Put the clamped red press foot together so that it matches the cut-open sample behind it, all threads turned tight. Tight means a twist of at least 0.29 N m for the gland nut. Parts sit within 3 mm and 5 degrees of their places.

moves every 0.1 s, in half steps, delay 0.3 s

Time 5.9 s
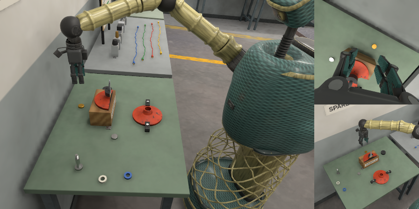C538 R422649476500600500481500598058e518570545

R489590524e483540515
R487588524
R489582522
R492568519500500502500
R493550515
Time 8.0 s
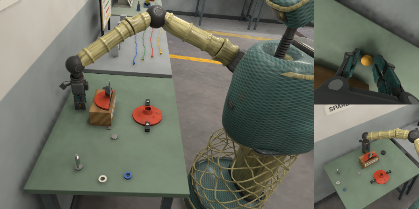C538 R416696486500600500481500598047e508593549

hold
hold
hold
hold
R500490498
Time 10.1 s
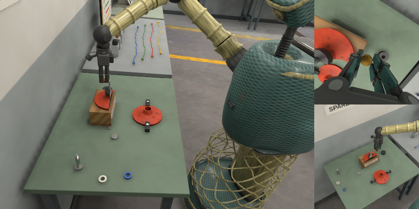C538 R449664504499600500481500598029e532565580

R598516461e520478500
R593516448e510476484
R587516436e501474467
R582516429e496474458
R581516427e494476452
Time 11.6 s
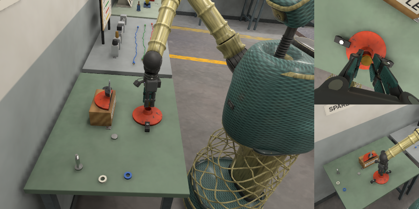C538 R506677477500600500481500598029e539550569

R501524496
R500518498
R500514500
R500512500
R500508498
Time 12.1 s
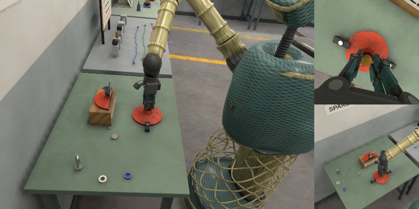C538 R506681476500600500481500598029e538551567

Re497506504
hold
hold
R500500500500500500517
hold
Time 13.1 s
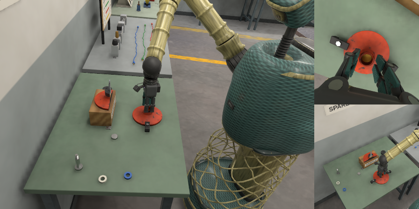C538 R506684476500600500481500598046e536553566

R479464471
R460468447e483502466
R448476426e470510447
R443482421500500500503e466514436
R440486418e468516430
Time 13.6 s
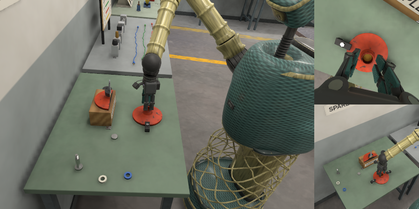C538 R504678474500600500481500598046e538551565

R440488416498500502503e468520428
R440490416e468522428
R440488416e470524428
R439490418e470528426
R439490418e473530425
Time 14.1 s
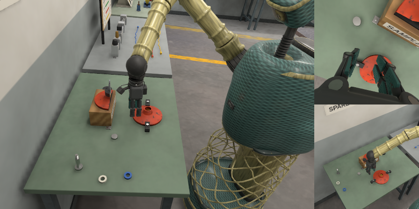C538 R489673453500600500481500598049e529555548

R438490418500500502503e475532423
R440490416e477536422
R439490418
R439490418
R440490416
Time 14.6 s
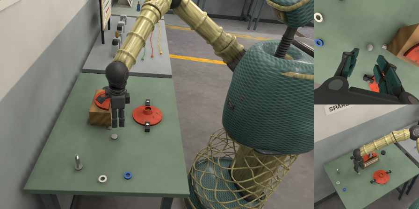C538 R471670430500600500481500598052e521563527

R438492416e485552415
R438494418e487560414
R439498420
R444502425
R452508435500500502500
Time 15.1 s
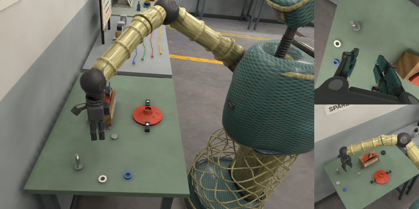C538 R455667408500600500481500598052e516575504

R468520459
R482526480
R493516494
R498504500
hold
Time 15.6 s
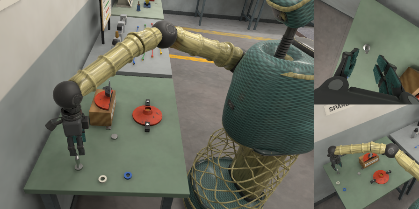C538 R441669390501600500481500598052e515592482

hold
R500500500
hold
R500506500
R496518499
R496532499500500500491
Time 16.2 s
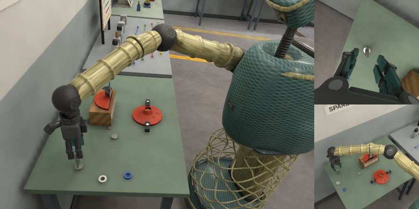C538 R440671389500600500481500598052e515593480

R498544500e489526502
R498548502500500500483
R498548502
R500542500
R502530498
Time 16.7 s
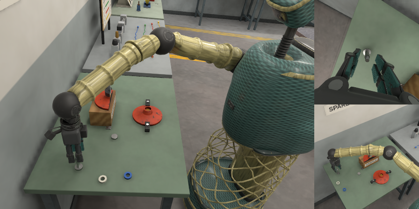C538 R439681389500600500481500598033e514599480

R500514500
hold
R502500500500500500497
hold
R500500500500500500478
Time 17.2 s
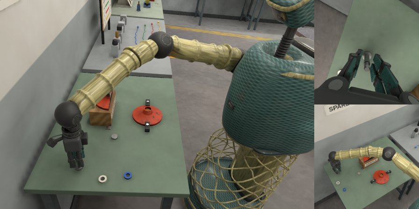C538 R439687389500600500481500598032e513602479

hold
hold
hold
hold
R502490500
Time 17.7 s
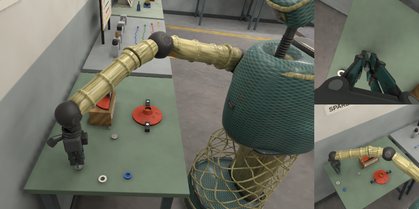C538 R439687389500600500481500598012e513602480

R502474500
R507450508
R516428522e503448533
R530424541
R546438563
R558458575
R564474583e510426600
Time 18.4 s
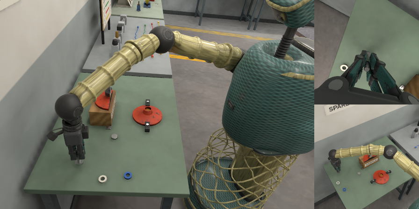C538 R442676392499600500481500598012e514590487

R566484587e510438598
R566492587e515444595
R566494587e518448590
R566496587e523452586
R566496587e525456585
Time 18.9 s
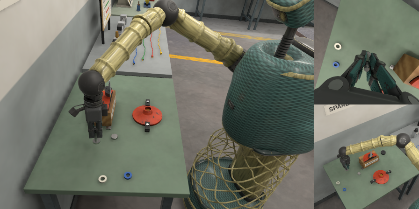C538 R456668411499600500481500598012e517573508

R568498588e527460585
R568496588e530462584
R566496587e532466582
R566496587e534470581
R566498587e538474582
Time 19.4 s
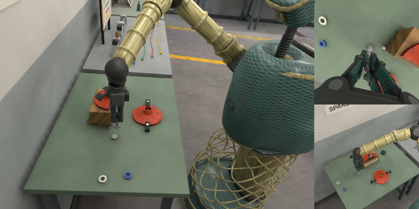C538 R474667434499600499481501598012e523560532

R566498587e540476582
R566498587e540480582
R564500585e541484578
R559504578e538490571
R547508561e529496555
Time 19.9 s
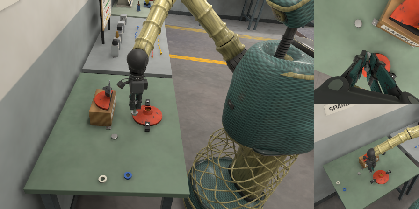C538 R492667457499600499481501598012e534551554

R531516539e514500531
R516516520e503502513
Re500502502
hold
R500498500
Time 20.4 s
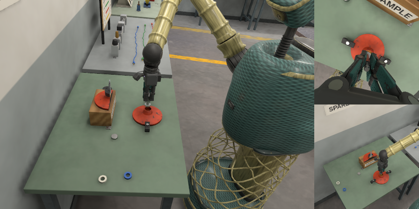C538 R506669476500600499481501598012e542549572

hold
hold
R500512500
R500526500
R500530500
R500524500e488508491
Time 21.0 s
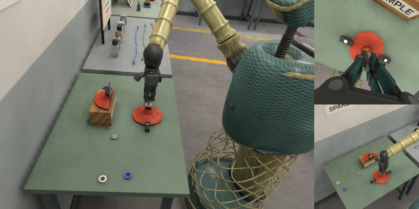C538 R507670476500600500481500598012e542549572

R502520498e489508494
R502520498e491506492
R500512500e495504495
Re498502500
hold
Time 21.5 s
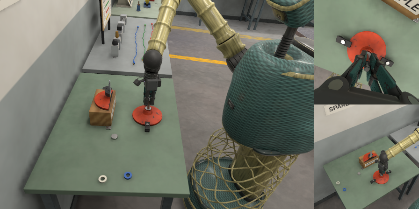C538 R507676476500600500481500598012e539551569

R500502498
R500502498500500500523
hold
hold
hold
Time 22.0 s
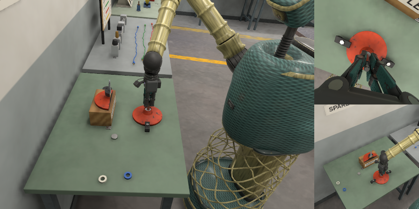C538 R507678476500600500481500598012e539551569

R502496500
R500482500
R500462500
R500434500e528484522
R499416496502500500504e532480523
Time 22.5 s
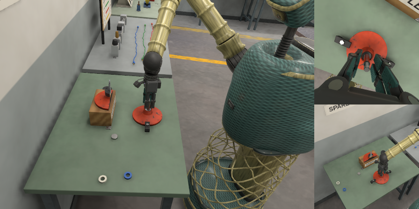C538 R507678476500600500481500598035e539551569

R491418474e521480498
R482436447500500500505e501482467
R472474421e475494434
R464510407500500500504e456506407
R460528400e450516398
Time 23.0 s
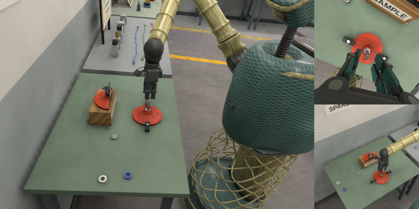C538 R506661474500600500481500598039e545547572

R460530400500500500504e452520398
R464530399e455526401
R464530400498500502504e461530404
R462530400e465532405
R462530400498498502503e467536405
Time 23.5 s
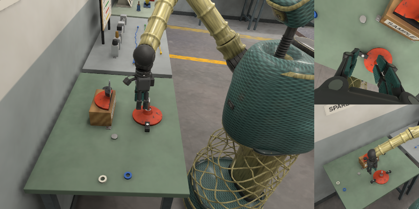C538 R496661450500600501481500598051e535548549

R462530400e469540406
R464530400500500500500e473544406
R464528400e474548407
R462530400e478552408
R462530400e482554408
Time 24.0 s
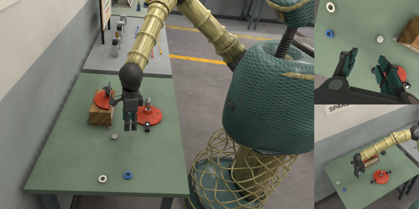C538 R485669424500600500481500598059e525557523

R462530400e486558409
R462530400e491562408
R463532402e494568409
R465536411
R470540426
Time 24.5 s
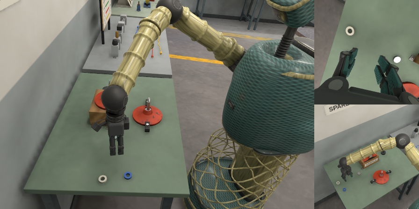C538 R475676397501600501481499598059e519572498

R483540456
R495538485
R500524500
hold
hold
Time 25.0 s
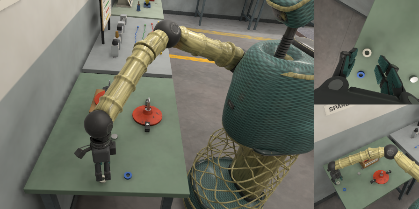C538 R467685376501600501481499598059e519589477

hold
hold
hold
R500500502
hold
R500500502
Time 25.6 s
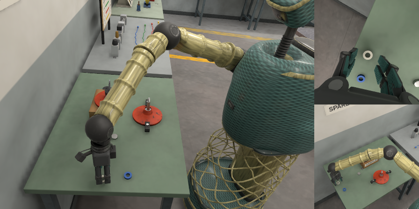C538 R467688376500600500481500598059e518590476

hold
hold
R498510500
R494520501500500500491
R494528501
R496530499500500500494e494520501
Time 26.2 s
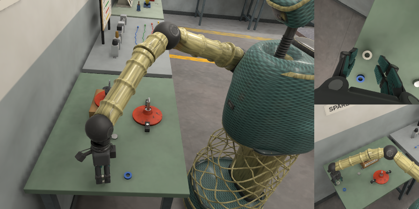C538 R466689377500600500481500598059e518590477

R498524500e493518503
R498516500
R500508500
hold
hold
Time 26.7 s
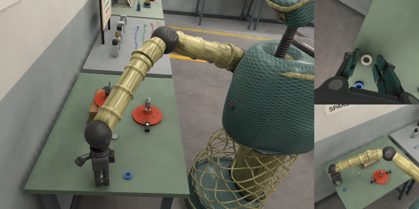C538 R465695377500600500481500598046e517594476

R500498500500500500475
hold
R502500500
hold
R500498500
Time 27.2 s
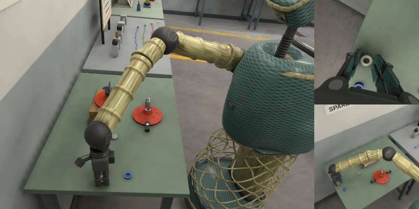C538 R465696377500600500481500598030e517595476

R500482500
R500462502500500500490
R503438505
R504420509e512454523
R510408520e509446535
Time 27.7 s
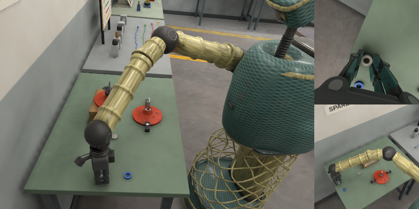C538 R465694377500600500481500598028e517594476

R515406534500500500500e511436547
R522416554e512430562
R528430569
R533452585
R536470593e509444592
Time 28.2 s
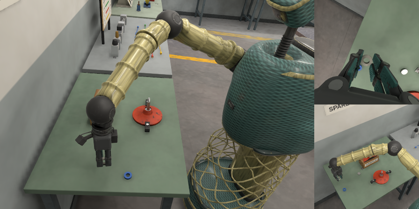C538 R468671383499600500481500598028e520580483

R539488596e507454593
R539498598e509458592
R539500598e512462588
R541500598e516466589
R540502600e518470590
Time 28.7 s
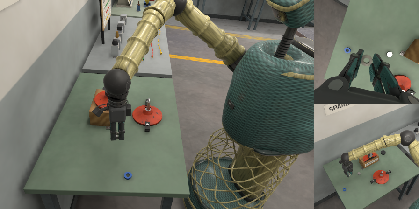C538 R479662409499600499481500598028e524561511

R538502600e520472588
R538502600e523476586
R539502598e527478587
R541502598e529482588
R540502600e531484588
